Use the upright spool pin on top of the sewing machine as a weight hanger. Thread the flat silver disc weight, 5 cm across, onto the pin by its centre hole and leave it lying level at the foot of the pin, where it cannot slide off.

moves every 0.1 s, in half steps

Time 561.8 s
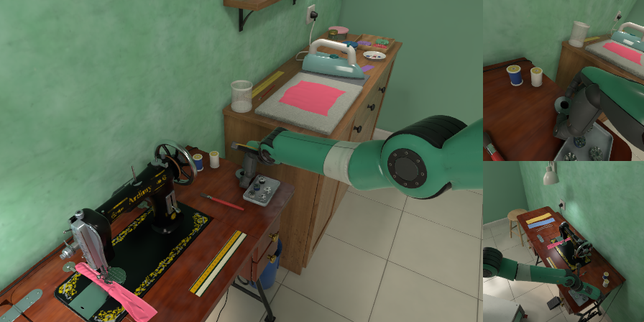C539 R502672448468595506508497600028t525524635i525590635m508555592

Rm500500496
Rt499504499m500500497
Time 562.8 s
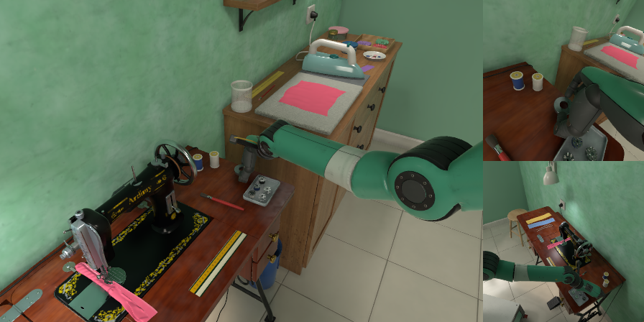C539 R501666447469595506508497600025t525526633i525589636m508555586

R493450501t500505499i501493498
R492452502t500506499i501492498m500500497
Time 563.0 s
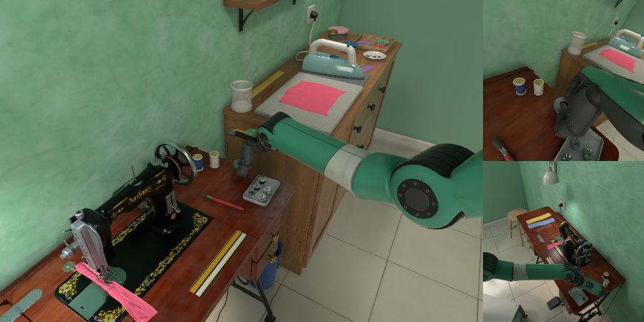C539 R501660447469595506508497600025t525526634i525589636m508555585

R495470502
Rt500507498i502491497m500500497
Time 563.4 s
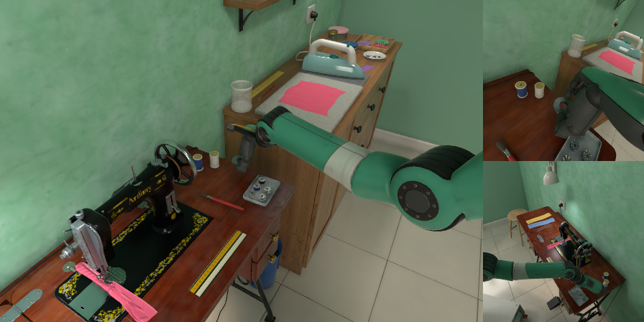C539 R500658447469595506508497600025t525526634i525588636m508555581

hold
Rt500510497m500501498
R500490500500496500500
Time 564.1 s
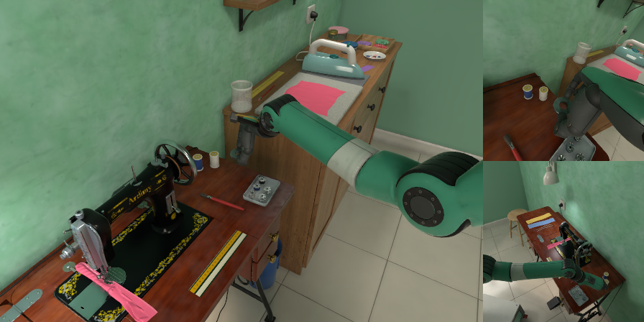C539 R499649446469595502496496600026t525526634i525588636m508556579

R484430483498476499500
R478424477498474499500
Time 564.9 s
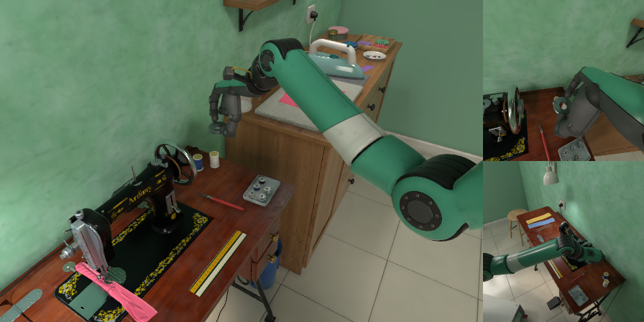C539 R485616428471595490458497591025t525526634i525588636m508556579

R448442440498474499500
R444450436497474501500
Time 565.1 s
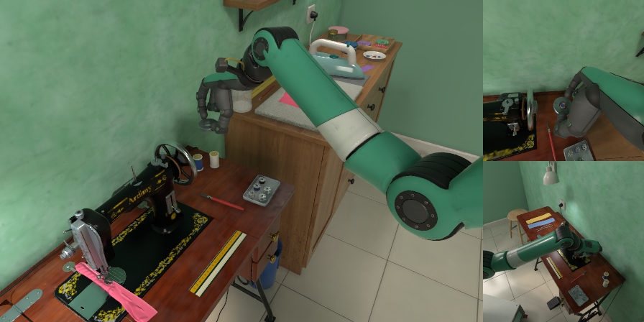C539 R479610421473595487450497586025t525526634i525588636m508556579

R441458432497474501500
R440466429500476500500
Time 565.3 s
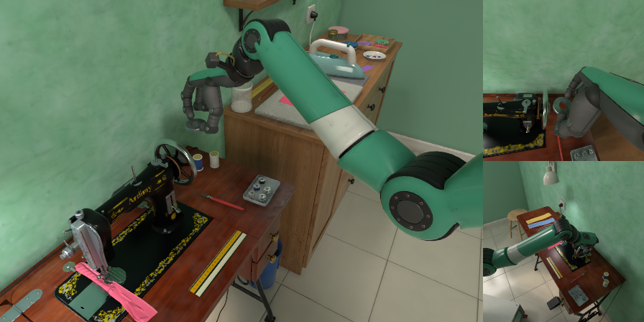C539 R473605413474595484442497581025t525526634i525588636m508556579

R440472427500476500500
R442480430498474499500
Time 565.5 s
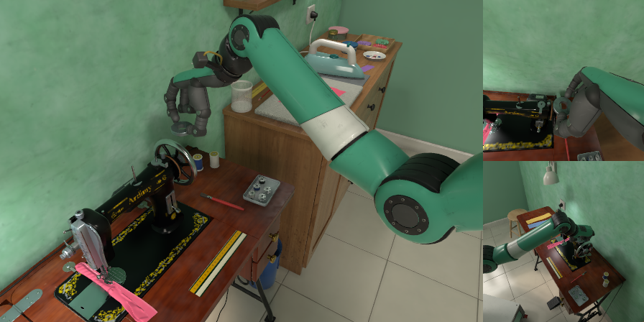C539 R466603405476596482434497575025t525526634i525588636m508556579

R447486438497474501500
R454492446497476501500
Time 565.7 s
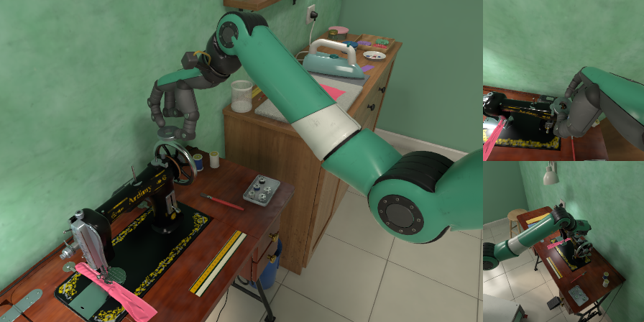C539 R461602398478595480427498568025t525526634i525588636m508556579

R463498455498478499500
R469498465500482500500
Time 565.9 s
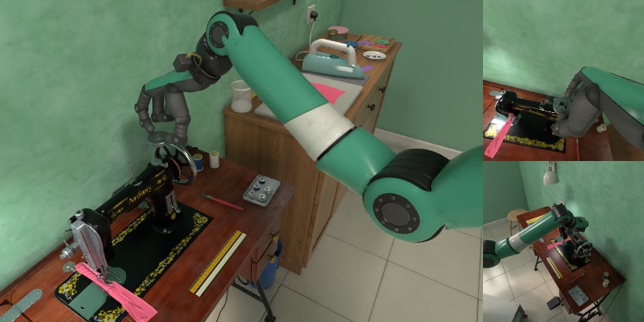C539 R457602393480596478422498562025t525526634i525588636m508556579

R477500474499488502500
R486500483499492502500
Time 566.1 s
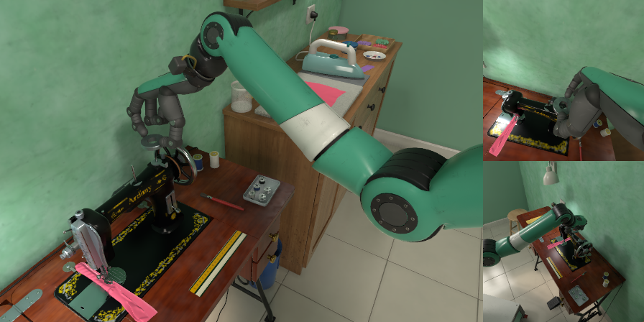C539 R455602391481595477419498559025t525526634i525588636m508556579

hold
hold
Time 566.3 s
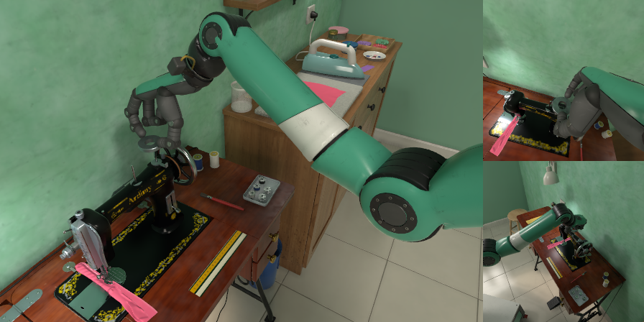C539 R454602390481595477419498558025t525527634i525588635m508556579

hold
hold
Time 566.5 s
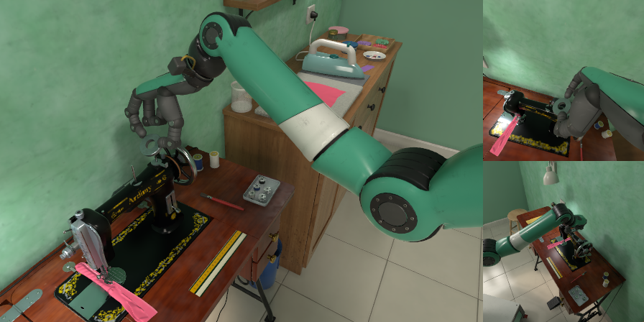C539 R454602391481595477419498558018t525531633i526583633m508556579

R487500495497500501500
R471504491t500504499i500496500m500500499
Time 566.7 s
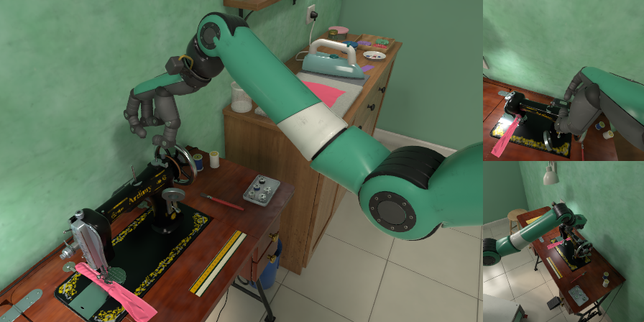C539 R452602390480595476419498558011t525536631i527578632m508556579

R463510489496500503500t500503500
R469510490495502502500t499497502i499500503m500498514
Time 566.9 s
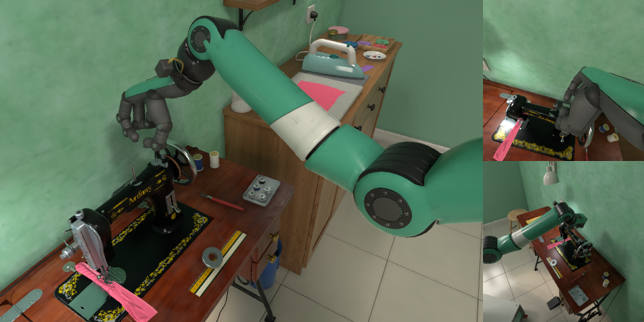C539 R448603389480594474419499559008t525538631i527577633m508556579

R482506495t499500502i500499503
Rt499502501i500498502
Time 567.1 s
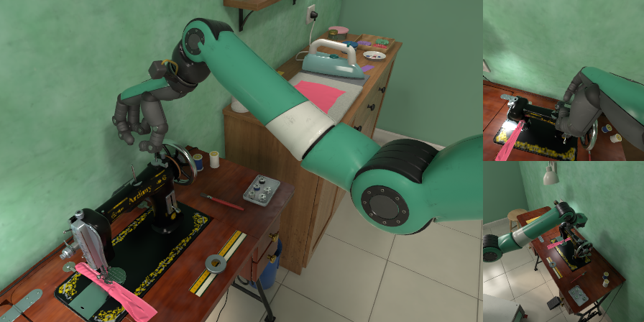C539 R447603388480594473419500559009t524536633i526577635m508554591

Ri501496501
R500500500t500505500i500495500
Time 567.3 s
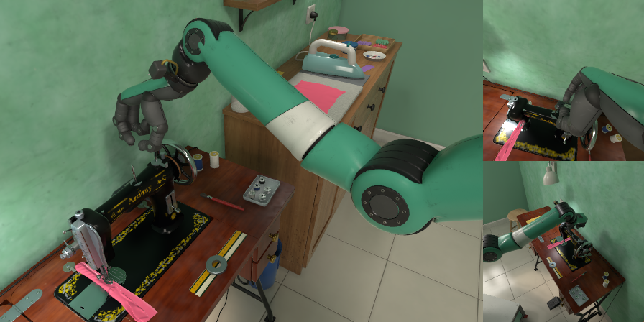C539 R447603388480594473419499559005t524539633i527575636m508554593

Rt500504500i500495500
Ri500495500
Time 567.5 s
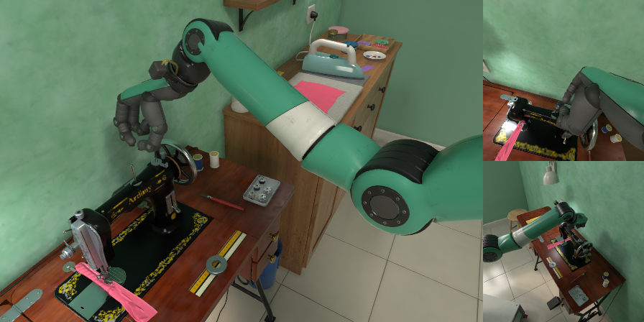C539 R447604388480594473419499559001t524541633i527571635m508554593

Rt500503500i501495500
Rt500504500i501495500
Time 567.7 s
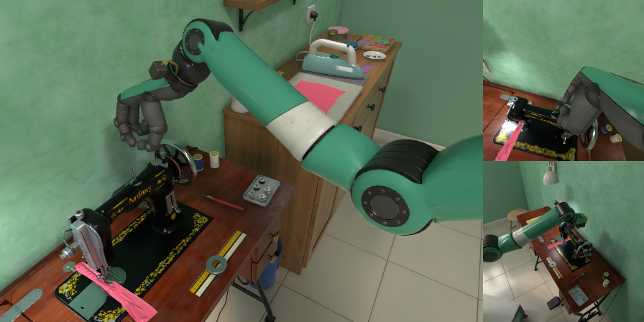C539 R447604388480594473419499559000t524543633i527568636m508554593

Rt500504500i500496500
R504498497t500498500i499507500
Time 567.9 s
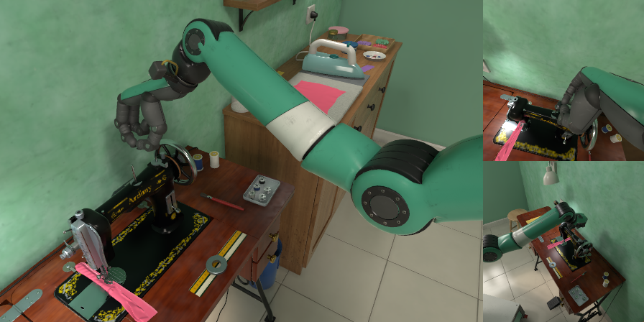C539 R447603388480594473419499559000t524545633i528566636m508554593

R518494492501500498500t500491500i498514500
R534490484505498496500t500486501i498518500
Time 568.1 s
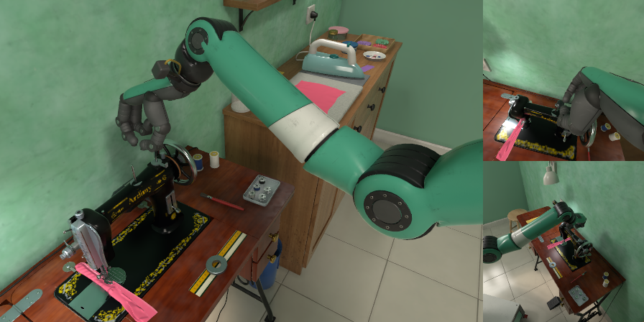C539 R450603387480595474419499559005t524540633i526576636m508554593

R548494478507498495500t501486499i498518500
R561504471508498493500t498483507i497517506
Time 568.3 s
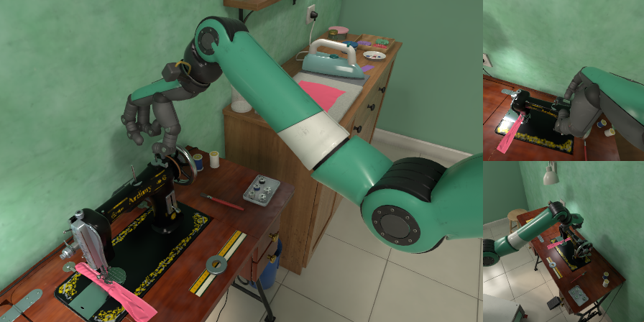C539 R455602384482596477419499558020t524531633i525587636m508554593

R571526465508496493500
R574546465508496493500
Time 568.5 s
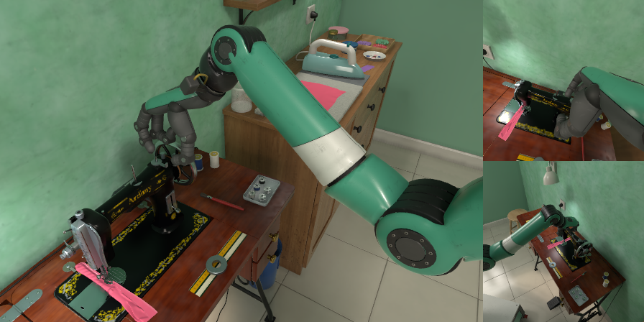C539 R464606381485597481418498557033t522522639i523595641m508554593

R570564467509496491500
R561574471509496491500
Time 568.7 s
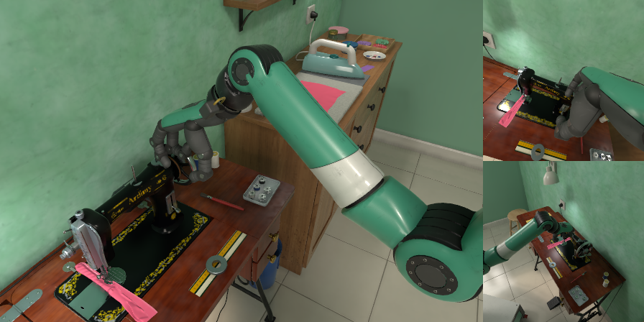C539 R471613377487598485417498556034t522520640i523596642m508554593

R554582475507496490500
R549586476509496491500t501500500
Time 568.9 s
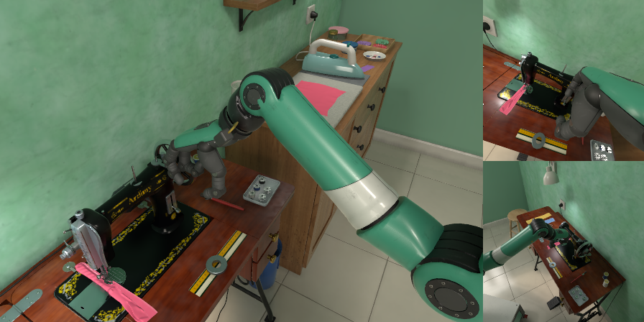C539 R477623375491599487417499555034t522520640i523596642m508554593

R544588478508498493500
R538588480508498493500
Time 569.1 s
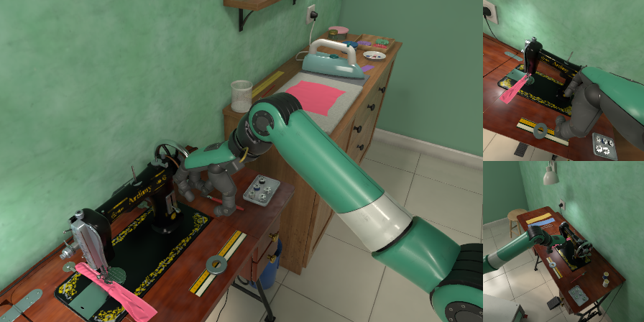C539 R482632373493599491416499555034t523520640i523596642m508554593

R532586483511496492500
R527580483510496494500
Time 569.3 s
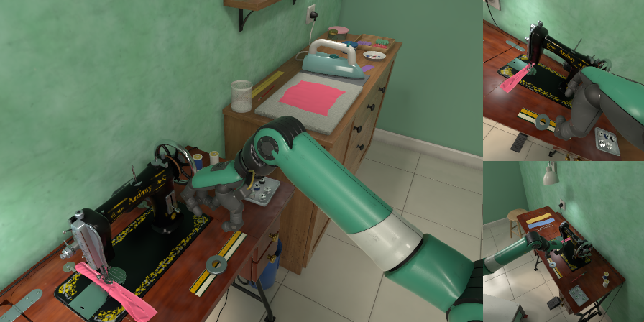C539 R485642371496600495415499553034t523520640i523596642m508554593

R523568487508498493500
R518556492507498495500
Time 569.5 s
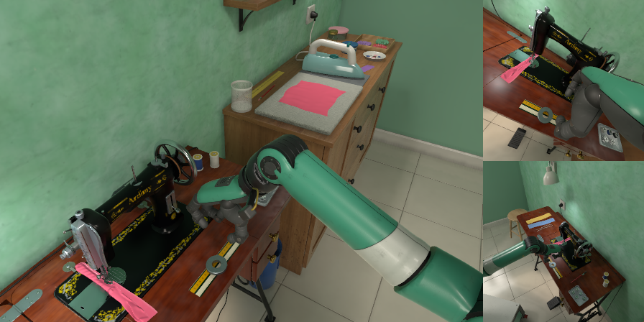C539 R488649370498600498415500552034t523520640i523596642m508554593

R512542495506498497500
R509528496504500497500
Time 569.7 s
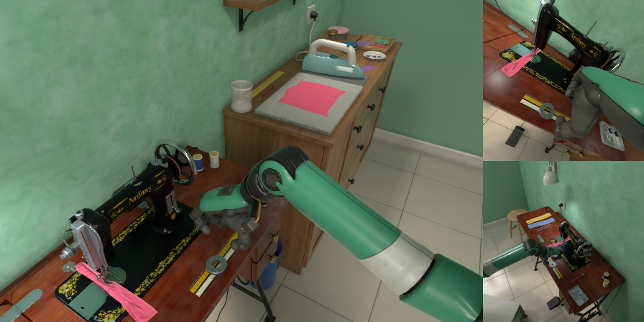C539 R489653370500600500415500552034t523520640i523596642m508554593

hold
hold
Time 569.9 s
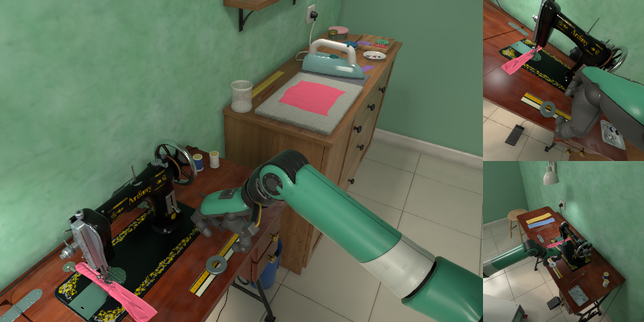C539 R490654369500600500415500552034t523520640i523596642m508554593

hold
R500500500
R498502499
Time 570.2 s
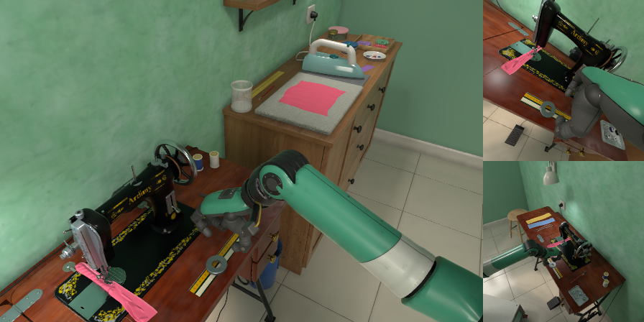C539 R490654369500600500415500552034t523520640i523596642m508554593

R491512491
R485522485
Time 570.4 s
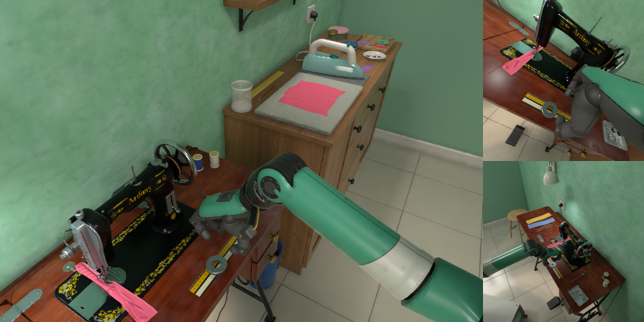C539 R488656368500600500415500552034t523520640i523596642m508554593

R483534484500498500500
R486542488
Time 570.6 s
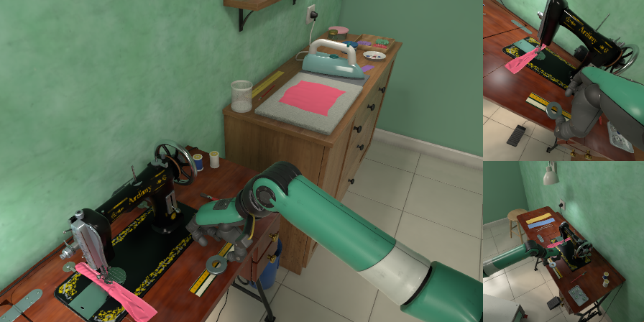C539 R487660367500600500414500551034t523520640i523596642m508554593

R490544493
R496540495502500501500
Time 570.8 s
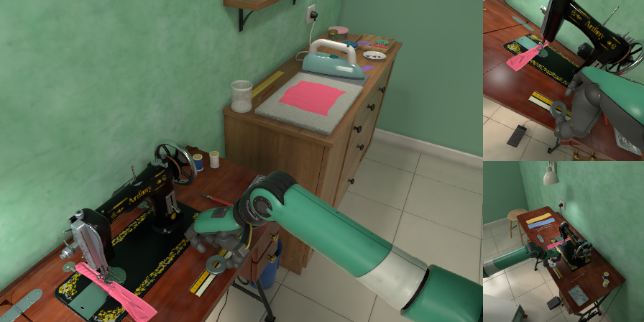C539 R486665366500600500414500551034t523520640i523596642m508554593

R499532497
R501524498
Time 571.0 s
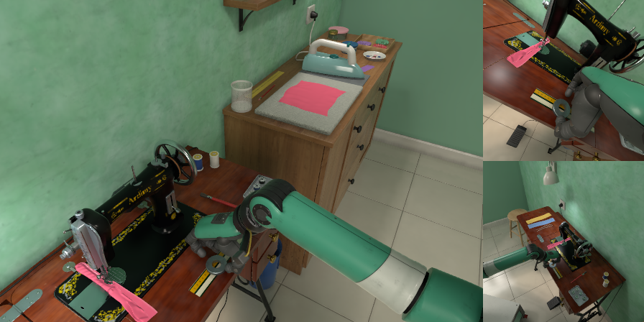C539 R486669366500600500414500551034t523520640i523596642m508554593

R500518500
R500516500
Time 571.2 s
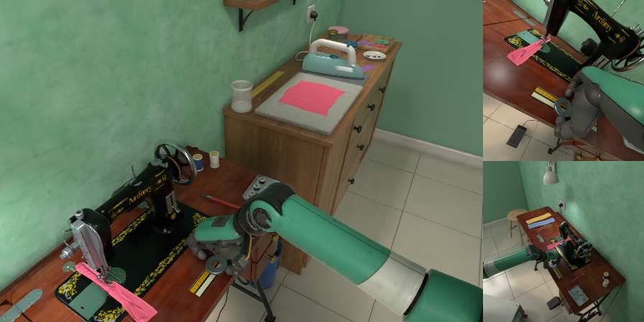C539 R486671366500600500414500551034t523520640i523596642m508554593

R500512500
R500510500
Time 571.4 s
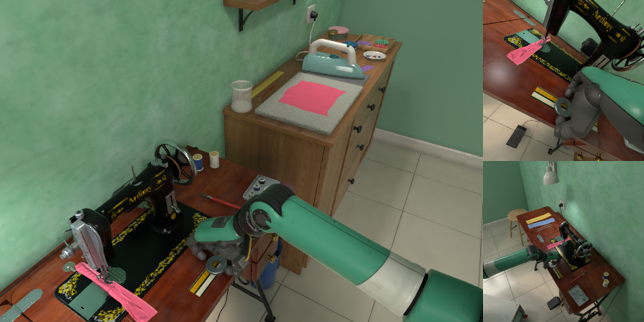C539 R486671366500600500414500551035t523520640i523596641m508554593

hold
Ri500501500
hold
R501510498
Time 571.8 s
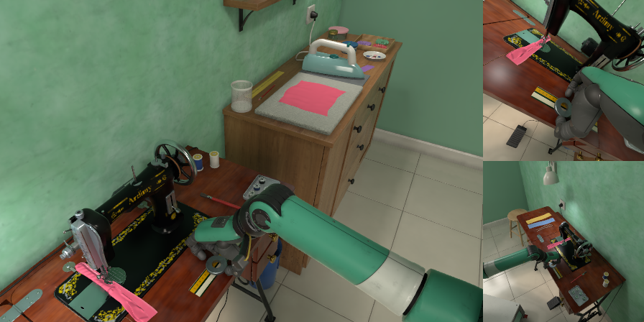C539 R485671366500600500414500552035t523520640i523596641m508554593

Rt501504494i501498494
R501514498t501505494i501496494
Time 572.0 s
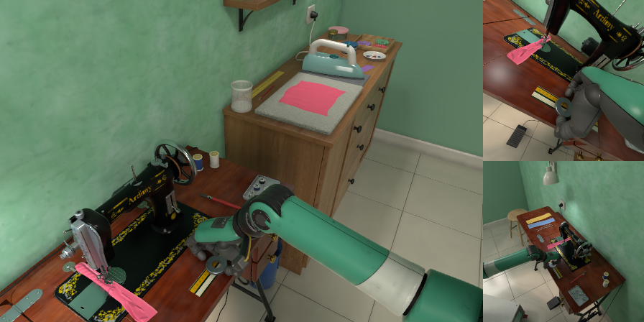C539 R485672366500600500414500552032t523522637i524594638m508554593

R501514498i501495495
R502510501i501495499
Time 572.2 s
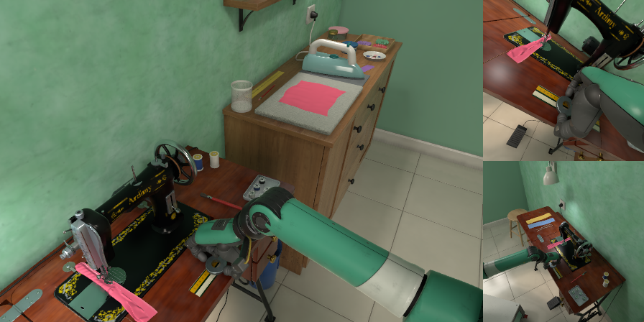C539 R485673366500600500414500551028t524524634i525592635m508554593

R502508501t500498502i501495500
R503508499t500498503i500499500
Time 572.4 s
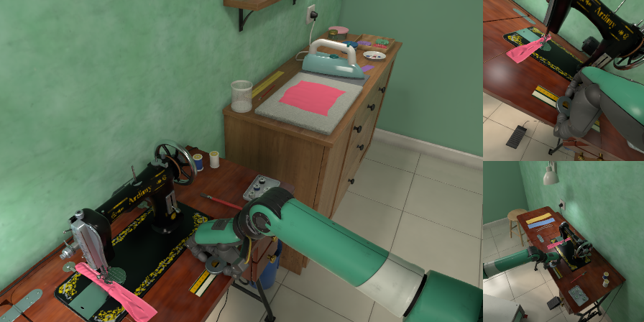C539 R485673366500600501414499552028t524524634i525590635m508554593

R503510499t500502502i500498499m500500498
Rt500506501i501495498m500499496
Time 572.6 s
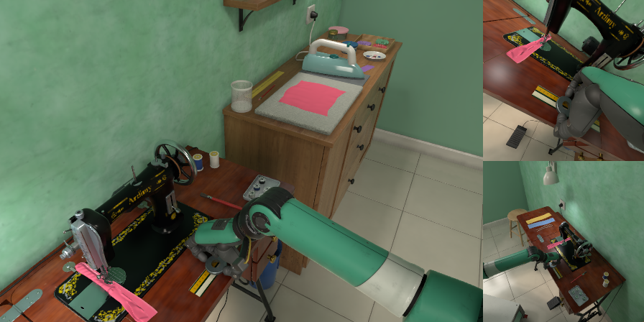C539 R485673366500600500414500552027t524524634i525590635m508554592

Rt500508500i501493498
Rm500500496
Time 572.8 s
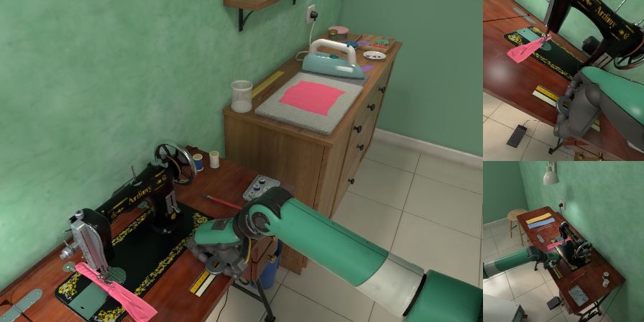C539 R485673366500600500414500552026t524525634i525589634m508553589

Rt500509497i501492498m500500496
Rm500500496
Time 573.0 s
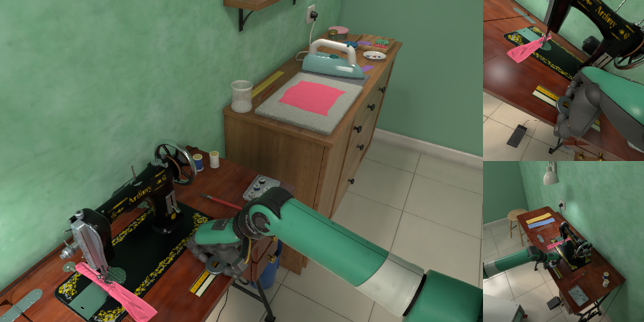C539 R485673366500600500414500552026t524525634i525589634m508554587

R500508500m500500496
R501498498m500500496
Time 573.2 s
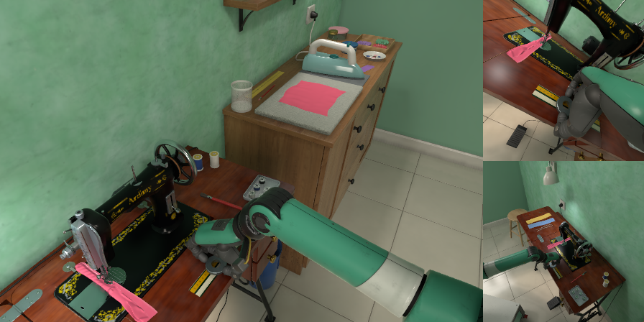C539 R485673366500600500414500552026t524525634i525589634m508554584

R503488499
R502478501t501509497m500500496
